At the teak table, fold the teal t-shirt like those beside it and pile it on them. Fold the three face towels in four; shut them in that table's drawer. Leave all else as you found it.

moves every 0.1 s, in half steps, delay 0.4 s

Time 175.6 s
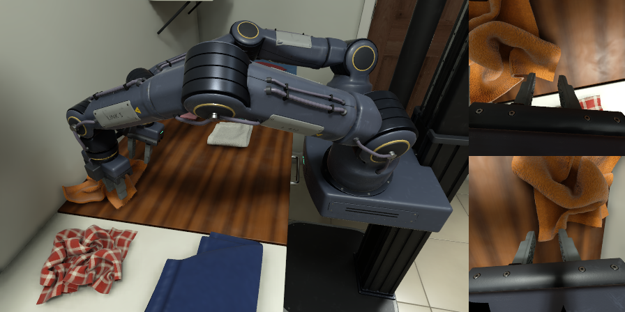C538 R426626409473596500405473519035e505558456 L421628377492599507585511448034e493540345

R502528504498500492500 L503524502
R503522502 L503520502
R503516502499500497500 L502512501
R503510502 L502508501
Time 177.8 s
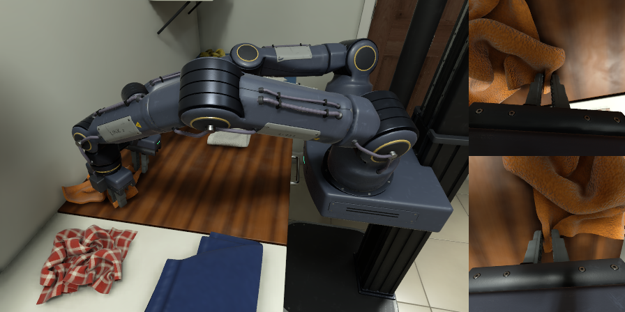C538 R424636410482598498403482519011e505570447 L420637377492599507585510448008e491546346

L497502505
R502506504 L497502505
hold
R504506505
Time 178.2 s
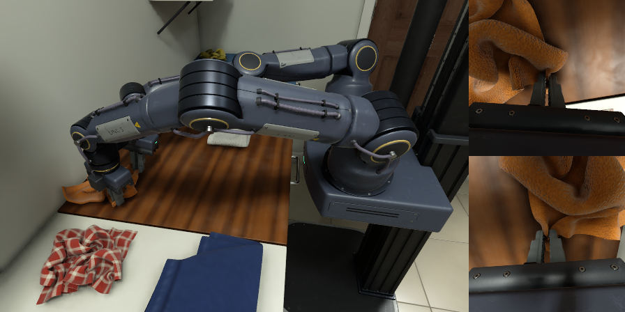C538 R423636410482598498403483519008e506574441 L418637378492599507585510448004e490547347

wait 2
R507490504502500501500e489472543 L507486500
R514474504502500504500e481444581 L512468500
R522460507503500507495 L516456501499498502500
R526452507503500507500 L520450499501496503500
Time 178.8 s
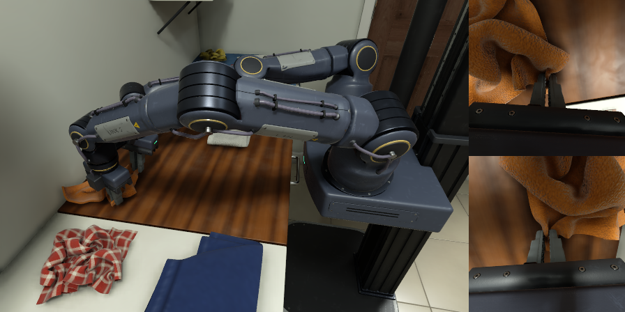C538 R423636410482598498403483519008e507576438 L418637378492599507585510448004e490548348

R530450510502502504500 L521448497501488506500e522462481
R532450513503502502500 L521448497503482507500
R532448516 L524446499503478507500
R533446519 L526442500502476508500
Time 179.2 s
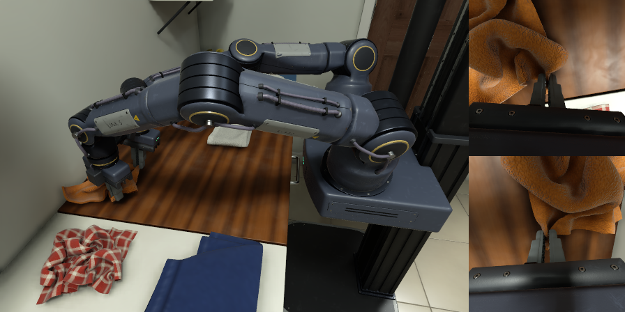C538 R425632411479598500404480518007e504566451 L419632378492599507585511449004e492543347

R536442521503500499500 L529440500501474510500
R537442519 L530440498502474508500
R537442519503500499500 L532440499503478507500
R539442518e517464530 L532440499502482504500
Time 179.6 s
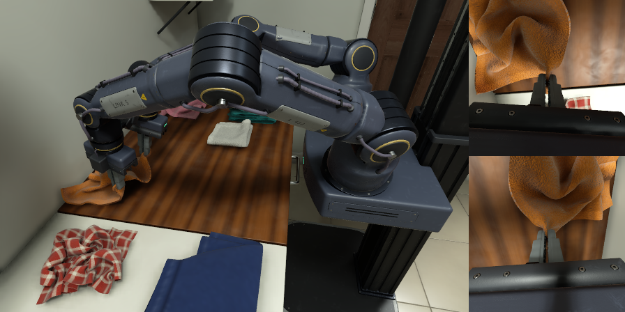C538 R431621413477597502405477519004e505553461 L424620377486599507590515460004e498533343

R540440516499500497500 L534438498500488500500
R538438515499500494500 L537438498499496497500
R538438515500500493500 L537440498499500494500
R538440515500500493500 L537440495499500494500
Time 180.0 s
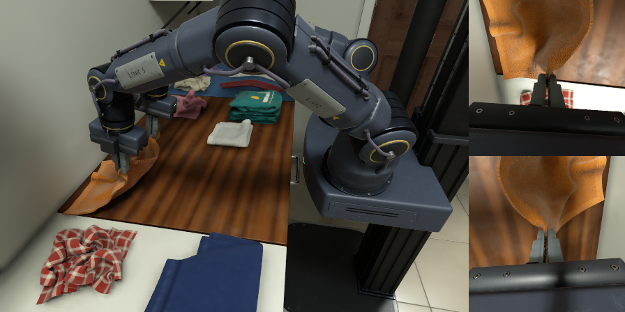C538 R438608418477597504405476518004e509542469 L430607377479598505595522477004e508520342

R539440513499500494500 L538440496499500494500
R538440510499500494500 L540442497499500494500
R538442508499500494500 L539446499499500494500
R539446506498500492500e512482510 L537448498498500492500
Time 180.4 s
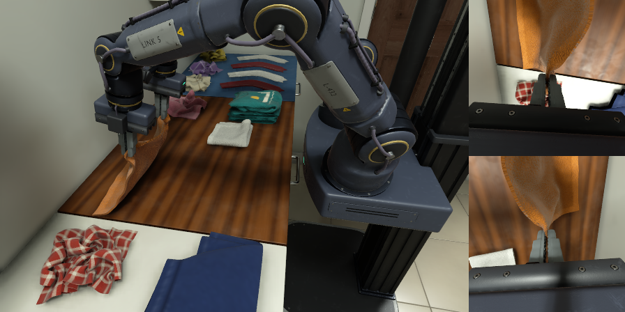C538 R446595421480598504404479518004e513534475 L437594376480598504596521482004e516513341

R538450503498500492500e511486509 L537450498498500492500
R536452504499500494500 L537454498499500494500
R537456502499500494500 L535456497499500494500
R537458502499500494500 L534460498499500494500
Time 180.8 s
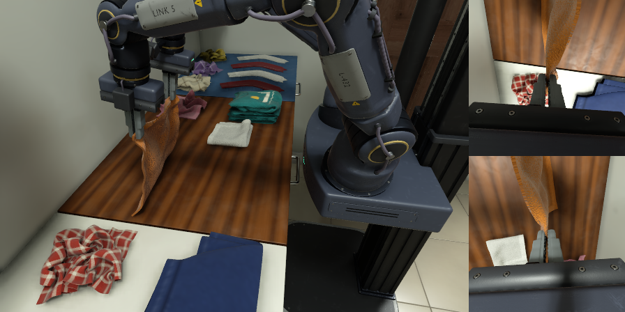C538 R454582423484599503403483519004e518527478 L445582375483599503597517482004e524507340

R531464501499500494500 L529466500499500494500
R528468501499500494500 L526468500499500494500
R519480500 L517480499
hold
